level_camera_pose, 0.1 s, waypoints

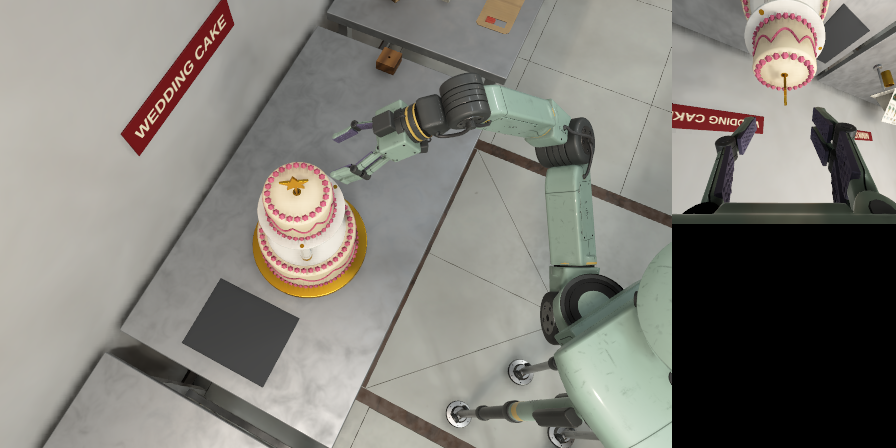R -22 830 459, -80 60 -4, 6 1 -100, 70. Base. Camera 2097, -4 93 36, 100 4 0
R495708365420560496506501400070 B500500500

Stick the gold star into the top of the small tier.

R495707365420560496505501400070 B500499500
